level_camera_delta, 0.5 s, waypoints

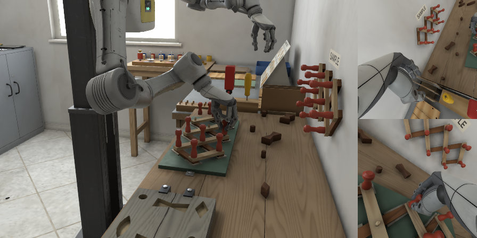R 155 378 1024, 7 100 -4, 91 -8 -40, 5, tips 17 39 134, 26 61 136, 7 61 136, -11 44 67. L 359 167 1430, 0 100 0, -60 0 80, 46, tips 13 -20 134, 26 -82 135, 6 -81 135, -11 -43 71. Camera 1275, 0 33 95, 100 0 0

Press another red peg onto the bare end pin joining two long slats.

R500518501500500501495t501509497i499496498m500497499r500500499 L500500500500500500499t500500500i500500500m500500500r500500499
